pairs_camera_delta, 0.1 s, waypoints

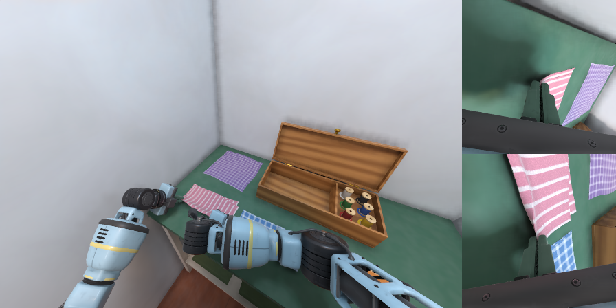R -23 272 600, 32 26 91, 38 -92 13, 2. L -229 201 688, 33 27 91, 37 -92 14, 2. Base. Head 0 38. Camera 609, 0 -79 -62

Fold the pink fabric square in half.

R: position x=+0 y=+0 z=-1 rotation rx=-0.6 ry=+0.0 rz=+0.0 grip=+18 | L: position x=-2 y=+0 z=+0 rotation rx=-0.4 ry=-0.2 rz=+0.2 grip=+18 | base forward=+0 left=+0 turn_left=+0.0 | head pan=-0.1 tilt=+0.0
